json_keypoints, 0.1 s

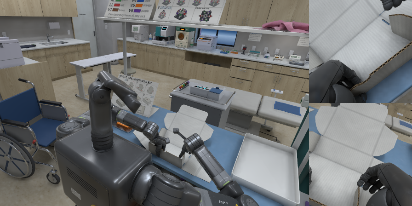R 457 -102 98, 1 35 -94, 100 -3 0, 50, tips 15 14 124, 21 79 125, 4 80 125, -13 80 122, -28 82 110. L 433 41 17, -20 -1 -98, -98 8 20, 0, tips 16 -44 121, 19 -57 123, 4 -57 123, -12 -56 121, -28 -58 109. Base. Camera -287 -373 788, 75 48 -45, 56 -83 4
{"right": {"points": [455.8, -143.7, 210.6, 421.7, -100.6, 98.3, 492.0, -102.4, 98.3], "thumb": [15.2, 14.0, 124.1], "index": [21.4, 79.1, 124.8], "middle": [4.2, 79.6, 125.0], "ring": [-12.5, 79.6, 121.6], "little": [-27.8, 82.2, 109.6]}, "left": {"points": [456.2, 41.8, 135.0, 422.9, 41.4, 19.3, 442.4, 39.8, 15.4], "thumb": [15.5, -43.9, 120.9], "index": [19.1, -57.2, 123.5], "middle": [4.0, -57.5, 122.9], "ring": [-12.3, -56.3, 120.9], "little": [-27.9, -58.4, 109.2]}, "base": [0.0, 0.0, 0.000]}

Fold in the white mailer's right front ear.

{"right": {"points": [466.1, -177.5, 239.9, 432.2, -135.7, 127.1, 502.4, -137.5, 127.2], "thumb": [15.3, 14.2, 124.2], "index": [21.4, 78.9, 124.8], "middle": [4.1, 78.8, 125.0], "ring": [-12.5, 79.4, 121.4], "little": [-27.7, 81.6, 109.5]}, "left": {"points": [455.1, 42.4, 128.0, 420.3, 43.0, 12.7, 439.8, 41.4, 8.6], "thumb": [18.8, -66.7, 108.6], "index": [19.6, -40.2, 116.4], "middle": [4.7, -52.0, 120.3], "ring": [-12.0, -54.1, 120.1], "little": [-28.0, -58.3, 109.2]}, "base": [0.1, -0.1, 0.000]}
